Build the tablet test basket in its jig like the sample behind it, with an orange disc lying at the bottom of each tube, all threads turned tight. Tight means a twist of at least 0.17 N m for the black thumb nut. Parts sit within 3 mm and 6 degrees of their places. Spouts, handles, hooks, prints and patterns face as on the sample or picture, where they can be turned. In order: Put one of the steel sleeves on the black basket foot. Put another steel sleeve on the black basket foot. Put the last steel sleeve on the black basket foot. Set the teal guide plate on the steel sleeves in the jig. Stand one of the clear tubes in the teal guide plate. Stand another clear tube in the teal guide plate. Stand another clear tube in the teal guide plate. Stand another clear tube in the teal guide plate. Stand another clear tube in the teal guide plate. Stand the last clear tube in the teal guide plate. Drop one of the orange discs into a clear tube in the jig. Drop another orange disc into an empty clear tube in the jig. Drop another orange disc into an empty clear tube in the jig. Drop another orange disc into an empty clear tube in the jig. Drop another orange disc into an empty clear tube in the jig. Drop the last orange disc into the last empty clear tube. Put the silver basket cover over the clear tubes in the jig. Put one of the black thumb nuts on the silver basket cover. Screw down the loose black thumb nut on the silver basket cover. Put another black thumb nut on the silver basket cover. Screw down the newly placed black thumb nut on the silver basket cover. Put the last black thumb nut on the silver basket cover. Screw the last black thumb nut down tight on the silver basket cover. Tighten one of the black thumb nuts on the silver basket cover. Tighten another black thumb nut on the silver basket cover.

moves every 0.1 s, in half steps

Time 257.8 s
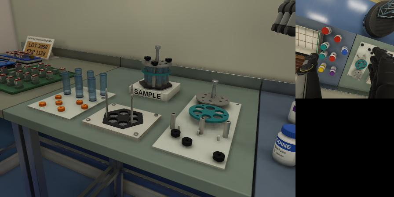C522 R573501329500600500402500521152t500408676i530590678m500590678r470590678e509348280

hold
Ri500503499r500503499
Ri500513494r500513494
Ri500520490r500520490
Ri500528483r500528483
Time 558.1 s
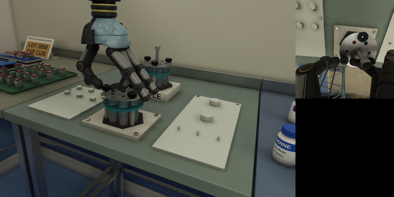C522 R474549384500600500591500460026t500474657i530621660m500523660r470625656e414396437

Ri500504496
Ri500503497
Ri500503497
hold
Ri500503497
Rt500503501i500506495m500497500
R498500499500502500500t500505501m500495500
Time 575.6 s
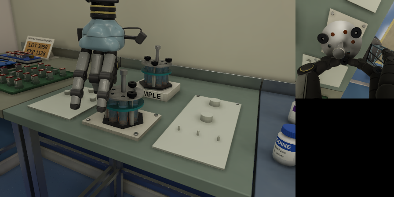C522 R473550385500600500473500404018t500477658i530609668m500518659r470608669e446377428

R502498501500610500500i500492505r500492505
R502498501500610500500i500492505m500487494r500492505
R502498501500586500500i500492504r500492504
R503498499502542501500i500491504r500495502
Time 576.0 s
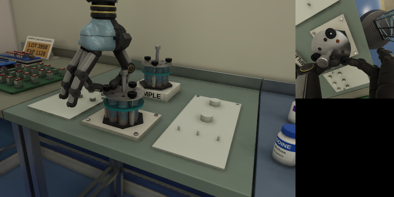C522 R473550385501600500420500440018t500477658i530601673m500518660r470600674e464370417

hold
R501500498499500502500i500496502r500497501
hold
R503498499500500500500
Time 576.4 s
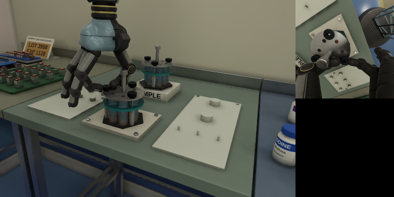C522 R473550385500600500417500444018t500477658i530595676m500518660r470595676e466369415

Rt500504498m500493497r500499500
R500500500500496500500t500499500i500501500m500499500r500502499
R501500498500494500500m500500499r500502499
R501500498500494500500t500499500m500500499
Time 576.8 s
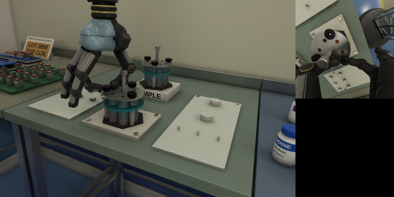C522 R473550385500600500418500442020t500476658i530595676m500520661r470596675e466369416

R500500500500470500500t500499500m500500499
R500500500500428500500t500499500i500501499m500501500r500502499
R500500500500400500500t500496500m500502500
R500500500500390500500t500497500m500502500
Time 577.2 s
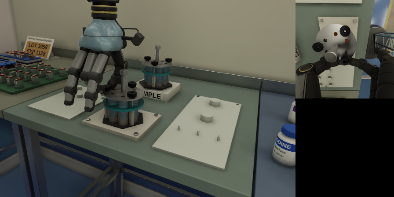C522 R474550385500600500462500408025t500474658i530596675m500522660r470598674e455373423

R500500500500388500500t500498500e392548557
R501500498500388500500t500501500i500504498m500501500r500504498
R501500498500390500500i500514492m500501500r500515492
R500500500503394499500i500517490r500519488
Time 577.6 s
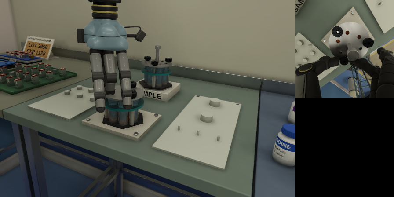C522 R474550385500600500543500410026t500474658i530604671m500523660r470607670e432384433

R500500500503396499500i500516490r500518488
R501500498500398500500i500512492r500512491
R500500500500412500500i500509493r500508494e417562511
R500500500501450498500i500508494
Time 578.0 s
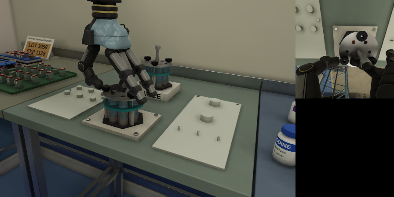C522 R474550385500600500591500458026t500474658i530620661m500523660r470623658e412398438

R501500498501484498500r500502498
Rr500501499
Ri500501499
Rt500502500m500497499
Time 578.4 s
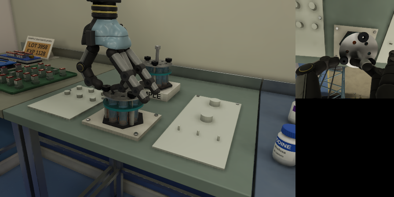C522 R474550384500600500592500460026t500474658i530624657m500523660r470622659e410400438

R499500502500504500500t500501500m500495499
R500500500500506500500m500495500
R500500500500506500500t500499500m500495500
R500500500500516500500t500502500i500499501m500498499
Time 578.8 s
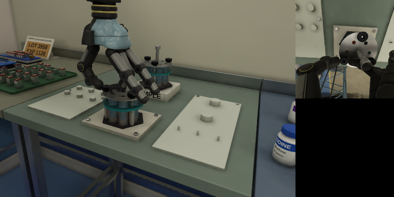C522 R474550385500600500590500456021t500474658i530624657m500519660r470623659e411400438

R498500499500552500500t500505498i500494505m500494496r500498501
R498500499500586500500t500508496i500493506m500489493r500494505e578440489
R500500500500602500500i500492506m500488494r500492507
R500498500500606500500t500508497i500492506m500488495r500493505e598436474
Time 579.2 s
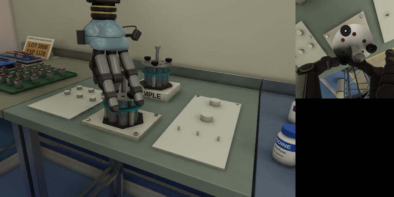C522 R473550385500600500546500411018t500477657i530617663m500518659r470614666e425389435

R499498502500608500500i500492506r500495504
R499498502500610500500i500492505m500488495r500495503
R502498501499610502500i500492505r500494504
R502500501499610502500i500492505
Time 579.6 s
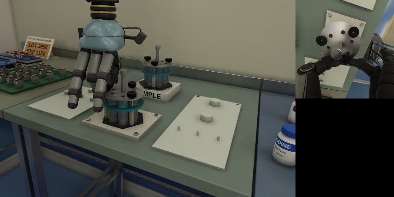C522 R473550385500600500466500406018t500477657i530607670m500518659r470607670e447376427

R502500501500612500500i500492505r500495503
R500498500500606500500i500492505m500487494
R500498500500570500500i500493503
Rr500498501
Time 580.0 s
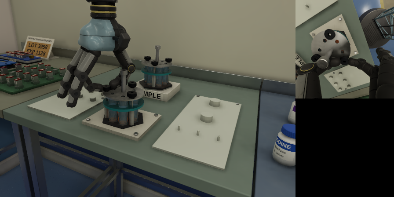C522 R473550385501600500418500443018t500477657i530599675m500518660r470603673e464370417

R500500500
Ri500498501r500498501
Rt500506497m500490495
Rt500502499i500499500m500496498r500499500
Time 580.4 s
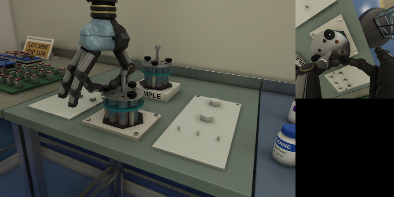C522 R473550385500600500417500444018t500477657i530595676m500518660r470602674e464370416

R500500500500496500500t500499500i500501499m500499500r500501500
R501500498500494500500m500501500
R501500498500490500500t500499500
R500500500500454500500t500499500m500501500
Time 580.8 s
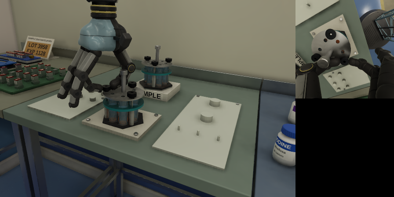C522 R474550385500600500422500437021t500476658i530596675m500520660r470603673e463370417

R500500500500414500500t500497500m500502500
R500500500500392500500t500497500e415534553
R500500500500388500500t500497500m500502499
R501500498500390500500t500499500i500510495r500507495
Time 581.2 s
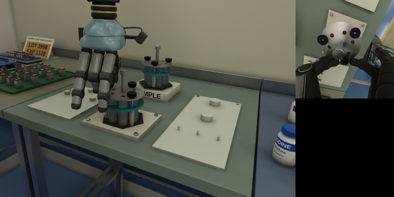C522 R474550385500600500480500402025t500473657i530596675m500522660r470603673e447377427

R501500498500390500500t500501500i500515492r500508495
R500500500500390500500i500521487m500501500r500516489
R500500500500394500500i500517488r500515489
R501500498500396500500i500513491e397572522
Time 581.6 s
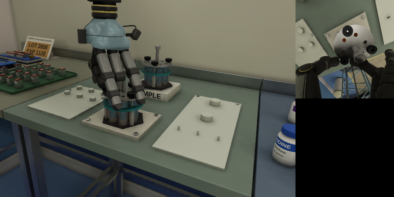C522 R474550385500600500566500425026t500474657i530619662m500523660r470619662e424390436

R501500498501398498500r500505496
R500500500501426498500i500504497r500504496
R500500500500468500500
Rr500503497
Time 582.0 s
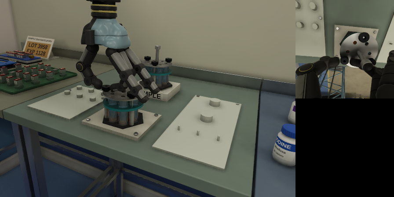C522 R474550385500600500592500460026t500474657i530624657m500523660r470620661e410400438

Rr500503497
Rr500504496
R498500499m500497501
R501500498500504500500m500496501
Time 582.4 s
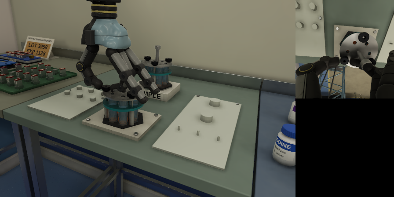C522 R474550385500600500591500459026t500474657i530625657m500523660r470620661e410400438

Rm500495500
R500500500500506500500m500495500
R497500501500530500500m500495500e518484499
R497500501500568500500t500501500m500497499
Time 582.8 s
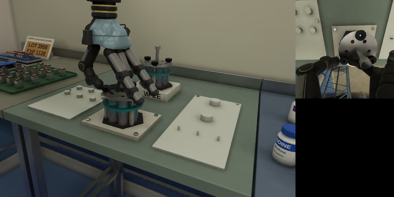C522 R473550385500600500583500444021t500474657i530625657m500519661r470620661e412398438

R500502500500596500500t500505499i500497502m500492496r500502498
R500500500500606500500t500508497i500493506m500488493r500498502
R497500501500608500500i500493506m500487493r500494504
R499500502500608500500t500509496i500492506m500487493r500493505
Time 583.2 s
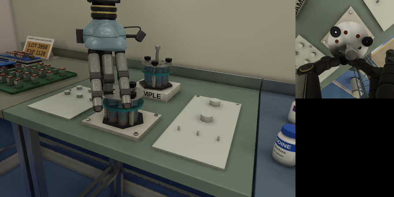C522 R473550385500600500519500402018t500476657i530618663m500517660r470615665e432385433

R499498502500610500500t500508497i500492506r500493505
R499498502500610500500i500492506r500492505
R499498502500610500500i500492505r500492505
R501500503500612500500i500492505r500493504
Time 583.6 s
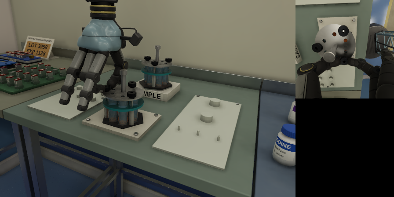C522 R473550385501600500440501420018t500477657i530608670m500518660r470606671e454374423

R502500501499594502500i500493504r500493504
R502498501499550502500i500493504
R502500501500514500500
Ri500495502m500486494r500497501
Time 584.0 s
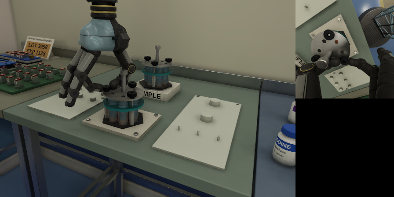C522 R473550385500600500417500444018t500477657i530601674m500518660r470600674e464370417

hold
Ri500496501r500497501
Rt500505498i500499501m500491496r500499500
R500500500500496500500t500501499i500501500m500498499r500501500
